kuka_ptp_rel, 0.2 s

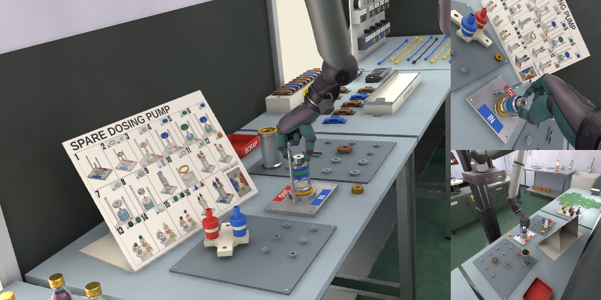R joints -22 80 -21 108 -9 -45 13, 489 5 913, 5 -19 -98, 96 28 -1, 13, tips 15 26 124, 16 63 125, 7 44 66, -10 40 58, -21 39 53. Torso joints 971. Base. Camera -12 1119 1369, 50 -80 -32, -86 -49 -13

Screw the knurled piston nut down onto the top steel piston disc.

PTP_REL {A1 -10.52, A2 2.10, A3 -4.61, A4 -3.57, A5 23.96, A6 14.75, A7 1.40}
GRIP(0.0)
SET_middle({middle_x 0.0, middle_y 0.0, middle_z -1.9})
SET_ring({ring_x 0.8, ring_y 0.9, ring_z -0.8})
SET_little({little_x -0.4, little_y 0.9, little_z -2.0})
SET_base({forward -0.1, left 0.1, turn_left 0.05})
